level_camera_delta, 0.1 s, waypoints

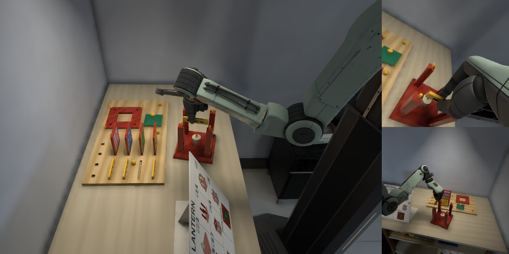R 31 627 775, 3 100 2, 29 -3 96, 0, tips 19 42 149, 22 65 151, 8 53 78, -14 51 69. Base. Camera 846, 2 66 75, 100 -3 0

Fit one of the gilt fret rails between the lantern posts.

R500519502493501500501t501507498i501492497m500500500r500500500 B500500499
